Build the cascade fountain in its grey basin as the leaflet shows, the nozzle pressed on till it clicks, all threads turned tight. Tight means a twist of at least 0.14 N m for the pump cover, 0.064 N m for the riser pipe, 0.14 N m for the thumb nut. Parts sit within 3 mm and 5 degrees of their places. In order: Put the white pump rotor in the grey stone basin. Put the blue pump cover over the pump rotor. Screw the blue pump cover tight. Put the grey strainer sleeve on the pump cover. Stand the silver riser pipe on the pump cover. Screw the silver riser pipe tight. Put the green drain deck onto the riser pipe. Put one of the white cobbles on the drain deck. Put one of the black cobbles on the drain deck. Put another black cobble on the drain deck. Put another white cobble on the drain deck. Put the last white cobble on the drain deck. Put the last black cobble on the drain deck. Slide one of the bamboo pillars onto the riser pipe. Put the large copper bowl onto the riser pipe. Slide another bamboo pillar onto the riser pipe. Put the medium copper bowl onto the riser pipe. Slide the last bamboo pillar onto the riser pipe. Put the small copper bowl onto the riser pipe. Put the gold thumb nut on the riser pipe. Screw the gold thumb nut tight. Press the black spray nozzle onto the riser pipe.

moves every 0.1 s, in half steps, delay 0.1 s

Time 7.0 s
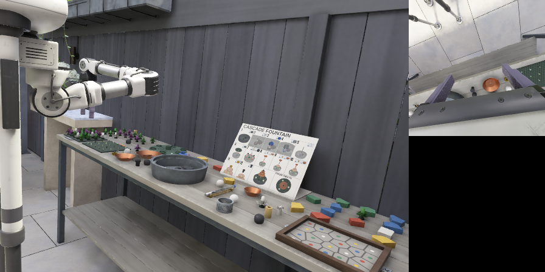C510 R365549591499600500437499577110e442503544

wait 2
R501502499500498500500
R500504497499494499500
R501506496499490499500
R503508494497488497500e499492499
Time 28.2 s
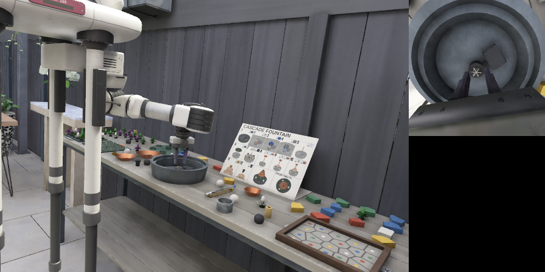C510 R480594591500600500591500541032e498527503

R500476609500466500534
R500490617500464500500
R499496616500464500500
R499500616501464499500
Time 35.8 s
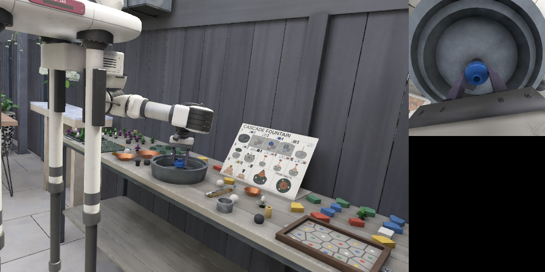C510 R480596589500600500400500504049e498529500

R500522500
R501518501
R500510500
R500504500
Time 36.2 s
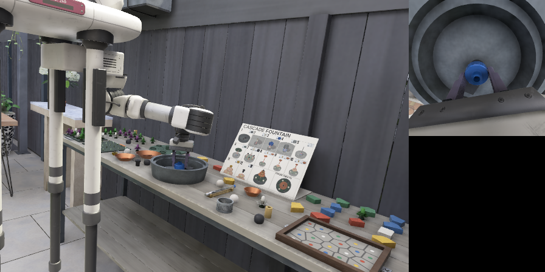C510 R480599589500600500400500504049e498530501

hold
R501502501500500500504
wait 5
R503502500501546501500
R503502500501592501500e496522493
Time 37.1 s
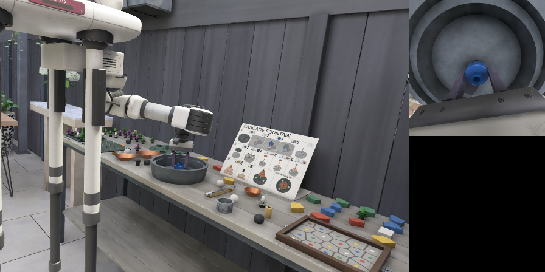C510 R480600589500600500400500507049e498530501

R501502501500614500500
R501502501499616501500e497526497
R501502501500618503500
R501502501501618501500e493532496
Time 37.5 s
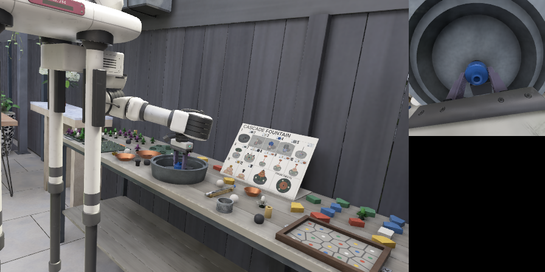C510 R480600589500600499435500576049e497534500

R501502501500616500500
R501502501500616500500e493534499
R501502501500616500500
R501502501500618500500
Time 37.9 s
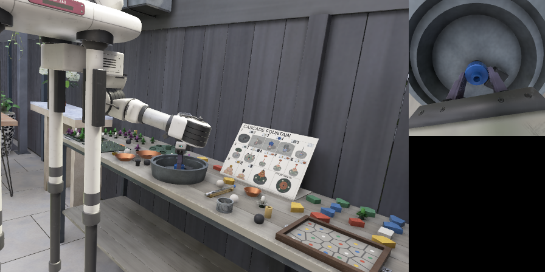C510 R480600589500600499513501599049e496540500

R501502501500618500500e492534500
R500502503500616500500
R500500503500616500500e489540503
R501500504501616501500
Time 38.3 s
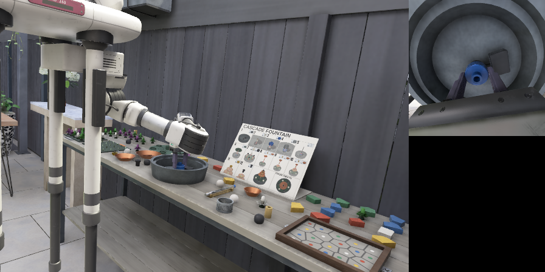C510 R480600589500600500582500557049e494547499

R501500504501616501500e497508500
R503500503501618501500
R503500503501618501500e499504501
R503500503501616501500e501494501
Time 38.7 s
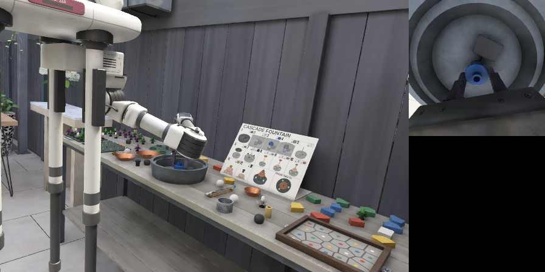C510 R480600589500600500599500488049e493551499

R503500503501616501500
R503500503501618501500e500498503
R503500503501618501500e501496499
R503500503501616501500
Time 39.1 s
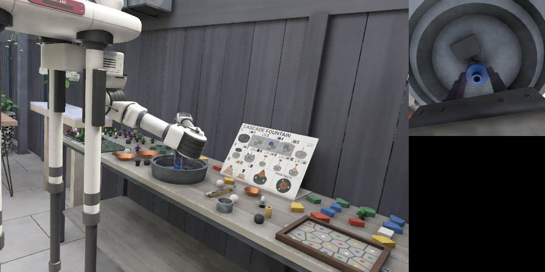C510 R480600589500600499549499413049e493551500

R503500503501616501500e501496499
R503500503501618501500
R504500501500618500500
R504500501500616500500
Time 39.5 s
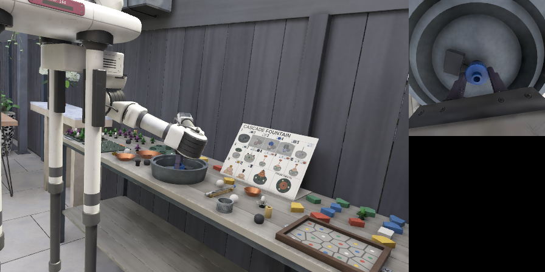C510 R480600589500600499468499405049e493550500

R504500501500616500500
R504500501500610500511
R504500501500572500500
hold
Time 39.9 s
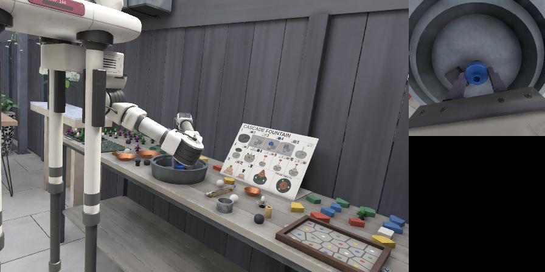C510 R480600589500600500414500448049e491557500

hold
R499500499500500500500
hold
R500500500
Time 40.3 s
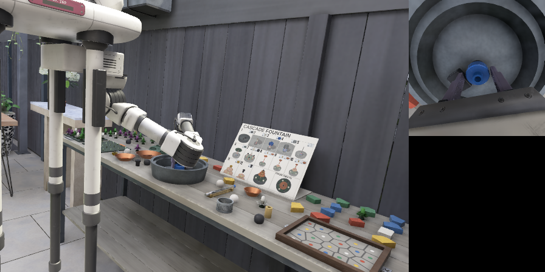C510 R480600589500600500409500459060e491558500

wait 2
R500500500500454500500
R500500500500408500500
R500498500501386499500
R499500499501386499500
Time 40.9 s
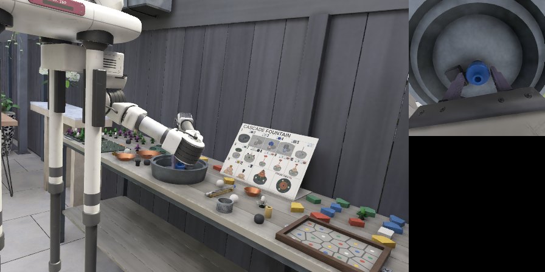C510 R480600589500600500426500433060e492555500

R500500500500386500500e510468499
R500500500500384500500
R500500500501384499500
R500500500501386499500
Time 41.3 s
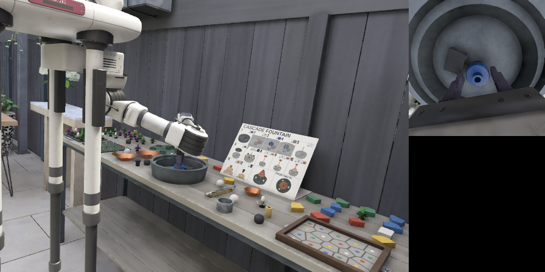C510 R480600589500600500488500401060e494547500

R500500500500386500500e507472501
R500500500500384500500
R500500500500384500500
R499500501501384499500
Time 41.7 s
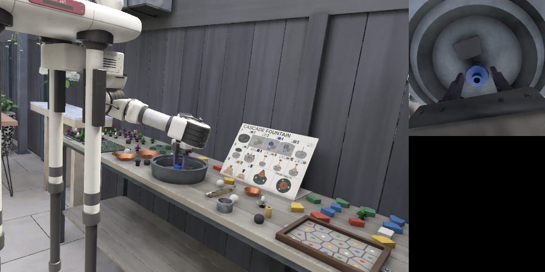C510 R480600589500600500566500424060e496540499

R500500500501386499500e504476501
R500500500500386500500
R500498500500384500500
R500500500500384500500
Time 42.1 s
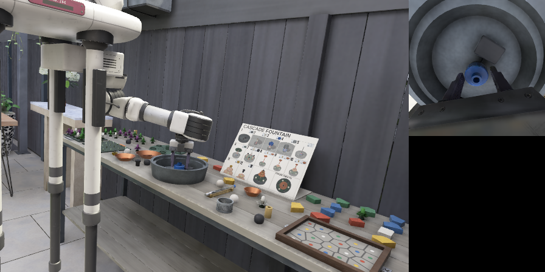C510 R480600589500600500600500497060e497535500

R500500500501386499500e501484501
R500500500500394500500
R500500500500430500500
R500500500
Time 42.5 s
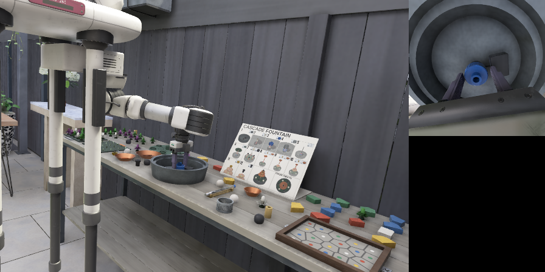C510 R480600589500600500563500578060e498530501

hold
R500500500500500500495
hold
R500500500500500500495
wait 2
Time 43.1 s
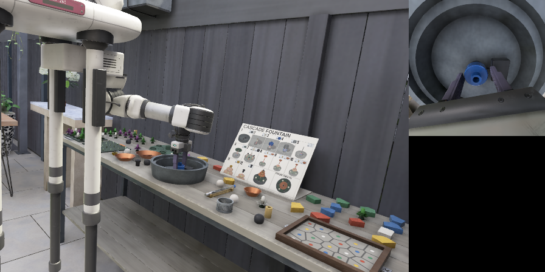C510 R480600589500600500553500585060e498529501

R500500500500500500495
hold
R500500500500500500495
hold
R500500500500500500495
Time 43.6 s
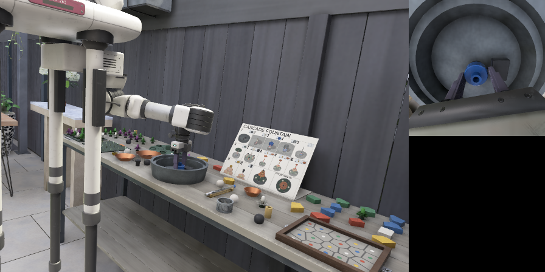C510 R480600589500600500553500585050e498529501

R501500501500500500495
hold
R501500501500500500495
hold
R501500501500500500504
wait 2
R501500501500546500500
R501500501500592500500
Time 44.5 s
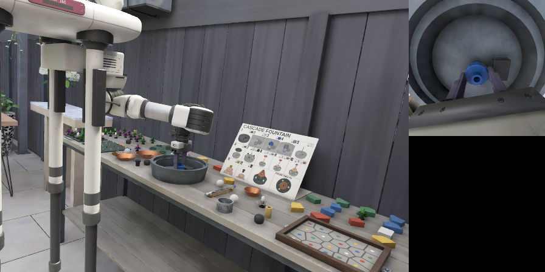C510 R480600589500600499553500585048e498529501

R501500501500614500500e497524494
R501500501500616500500
R501500501500616500500
R501500501500616500500e494532497
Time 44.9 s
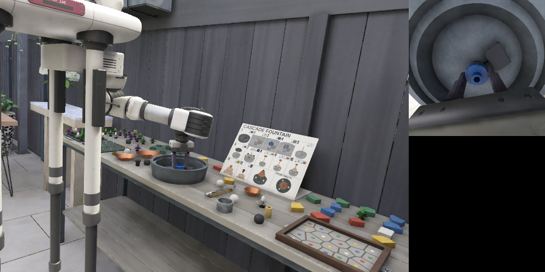C510 R480600589500600500592500539048e497533500

R501500501500616500500
R501500501501616501500
R501500501501614501500
R501500501501614501500
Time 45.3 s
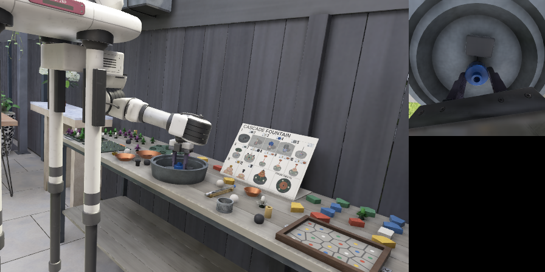C510 R480600589500600500586500449048e496539499

R501500501501616501500e492534500
R501500501501616501500
R503500503501616501500
R503500503501614501500e489538500
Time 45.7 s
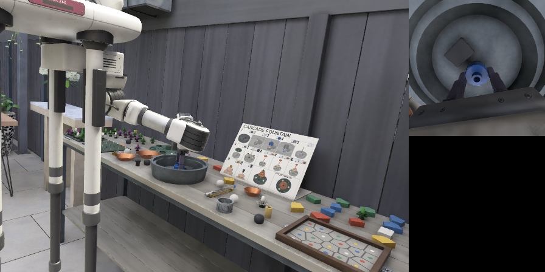C510 R480600589500600500520500402048e495545499

R503500503501614501500
R503500503501614501500
R503500503500616500500
R503500503500608500512e486540506
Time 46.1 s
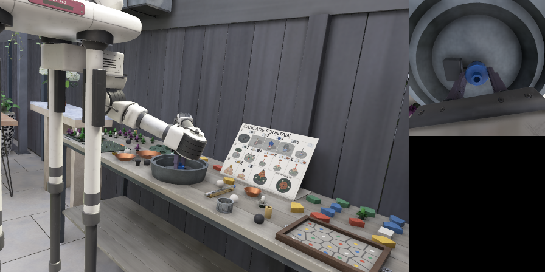C510 R480600589500600500442500418048e493552500

R503500503500570500500
hold
hold
hold
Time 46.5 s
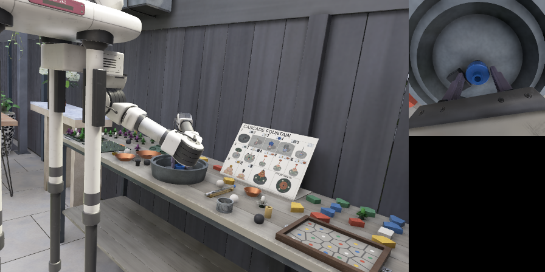C510 R480600589500600500409500458060e491558501

hold
R499500499500454500500
R499500499500408500500
R500498500501386499500
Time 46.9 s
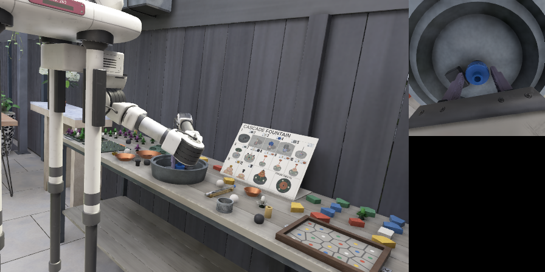C510 R480600589500600500415500447060e491557500

R500500500500386500500
R500500500500386500500e510468496
R500500500500386500500
R500500500501384499500
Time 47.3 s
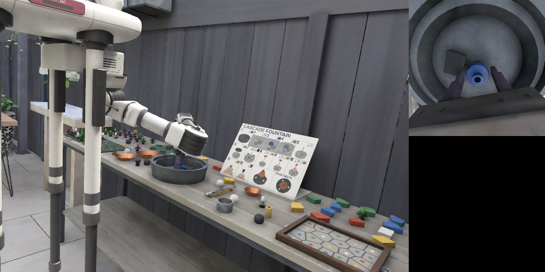C510 R480600589500600500480500402060e494548500

R500500500501384499500
R499500499500384500500e507472499
R500500500500386500500
R500500500500386500500
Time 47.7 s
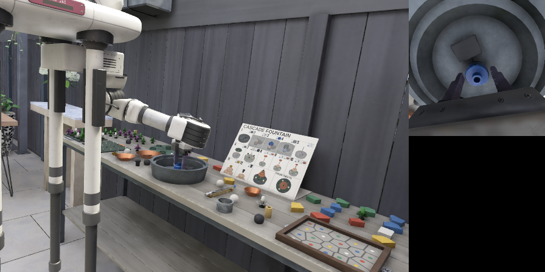C510 R480600589500600500567500426060e496541499

R500500500500384500500
R500500500500384500500e504478501
R500500500500386500500
R500500500500386500500
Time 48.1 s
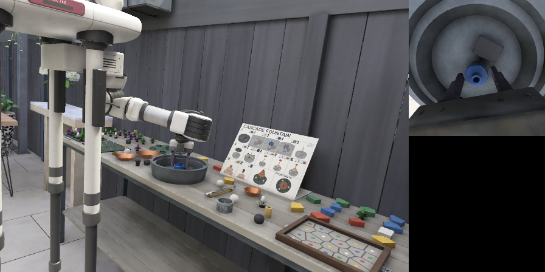C510 R480600589500600500600500500060e497535500

R500500500501384499500
R500500500501384499500
R500498500500392500500e501484501
R500498500500432500500
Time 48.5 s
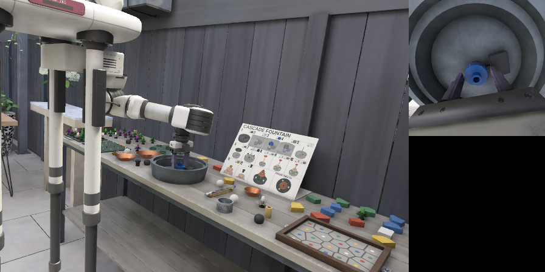C510 R480600589501600500568500573060e498530501

R500500500500474500500
hold
R500500500500500500495
hold
R500500500500500500495
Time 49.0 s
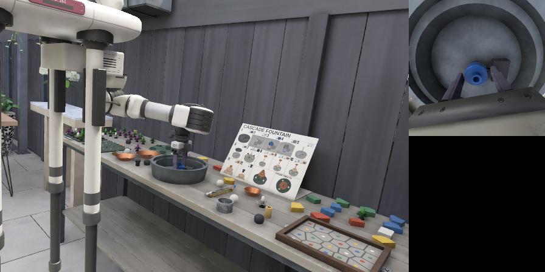C510 R480600589500600500551500586060e498529501

hold
R500500500500500500495
hold
R501500501500500500495
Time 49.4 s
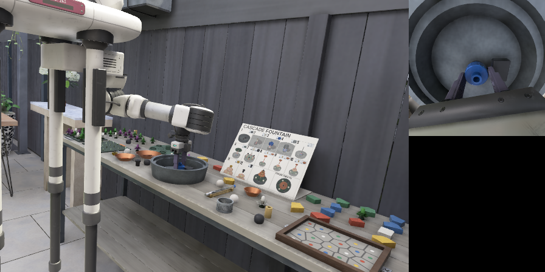C510 R480600589500600500551500586051e498529501

hold
R501500501500500500495
hold
R501500501500500500495
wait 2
R501500501500544500500
R501500501500586500500
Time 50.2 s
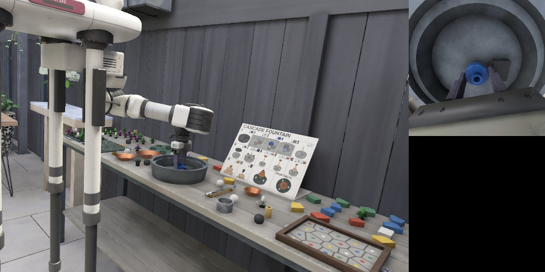C510 R480600589500600500551500586049e498529501

R501500501501606501500
R501500501501608501500e496526496
R501500501499608501500
R501500501499608501500
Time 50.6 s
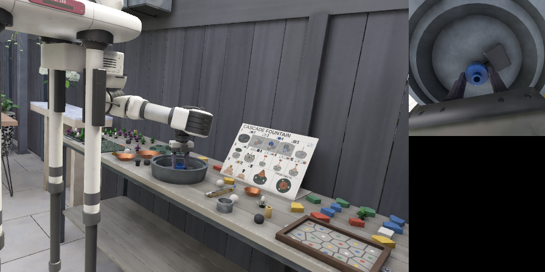C510 R480600589500600500594500535049e497532500

R501500501500608503500e494530497
R501500501501608501500
R501500501501608501500
R501500501501608501500
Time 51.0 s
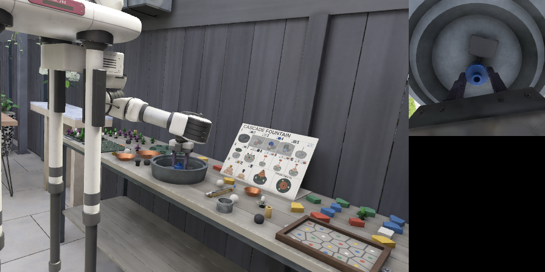C510 R480600589500600500592499460049e496538500

R501500501501608501500e492534497
R501500501501606501500
R501500501501606501500
R501500501501608501500
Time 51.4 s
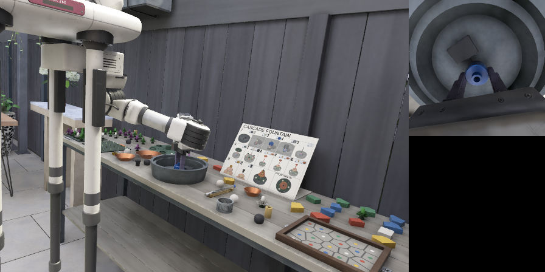C510 R480600589500600499538499407049e495544499

R503500503501608501500
R503500503500606500500e489538500
R503500503500606500500
R503500503500604500500
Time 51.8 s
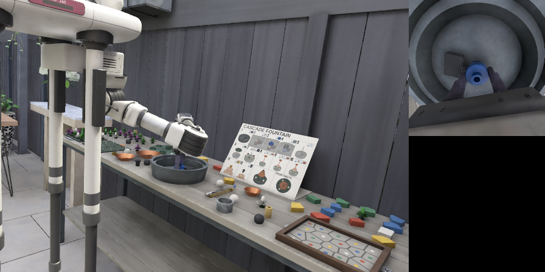C510 R480600589500600499463499407049e493550500

R501500501500584500500
R501500504503558500500
R501500504501534499500
R503500503500522500500
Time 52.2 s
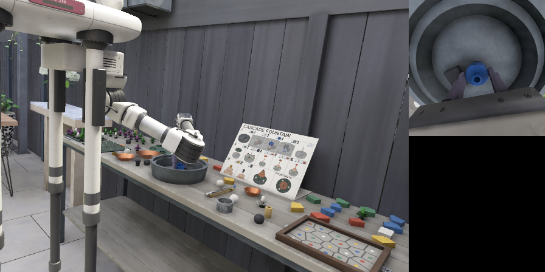C510 R480600589500600499420500439050e491555500

R503500503500516500500
R503500503501514499500
R503500503501512499500
R503500503503512500500
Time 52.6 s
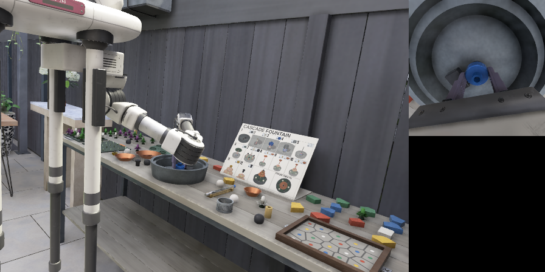C510 R480600589500600499412500452049e491556500

hold
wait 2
R503500503500502500511
hold
hold
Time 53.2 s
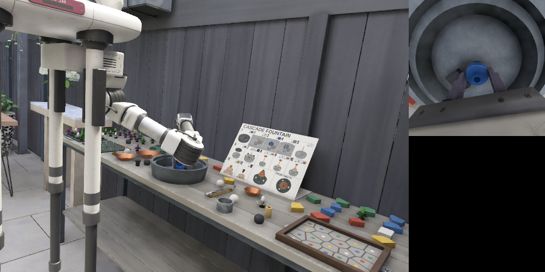C510 R480600589500600500410499456049e491557500

hold
hold
R499500501500502500500
hold
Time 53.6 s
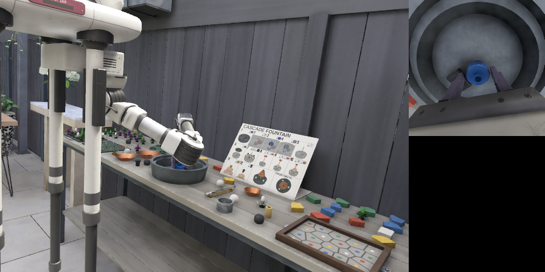C510 R480600589500600500410500456060e491557500

R500500500
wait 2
R501478499500500500503
R504454493e514462494
R514438472500498500500e516432473
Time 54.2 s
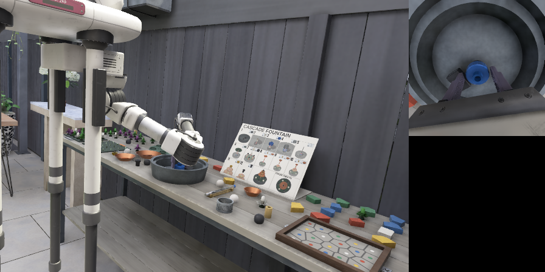C510 R480599589500600500410500457060e491556500

R527436448500496500500e509410441
R540454424500494500500e488430416
R549478410500494500515
R555492404500496500500
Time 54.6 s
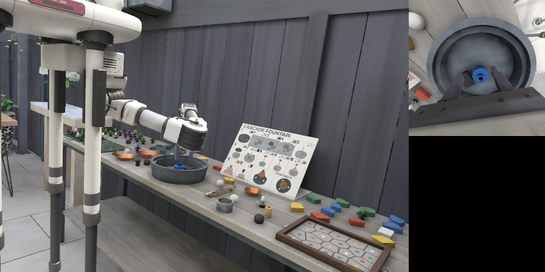C510 R485588582500600500411500455063e492541490

R556496403500496500500
R553500403500494500500
R553502403500494500500
R553500403499494499500
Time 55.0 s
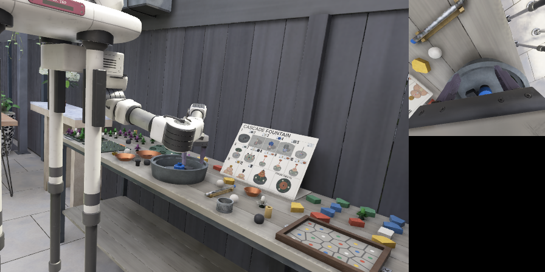C510 R497586559500600501413500451078e482539470

R555500402499494499500
R556500403
R556500403500496500500e450498457
R555500404499494499500e455496463
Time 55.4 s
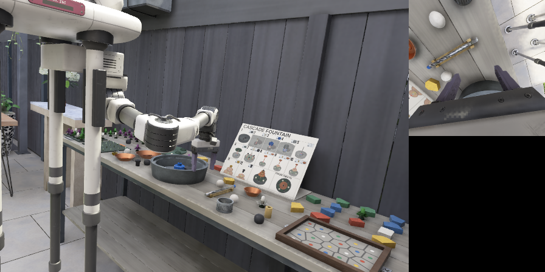C510 R507586541500600500414500448078e470537457

R553502403499494499500e458496468
R555504402499494499500
R555510404500494500500
R550528414
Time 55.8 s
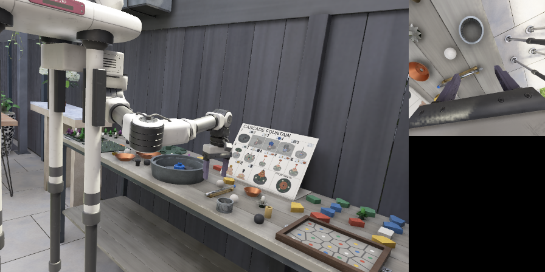C510 R518586521500600500416500445078e461536450

R540542427499496499500
R525550454
R512546477
R504528496
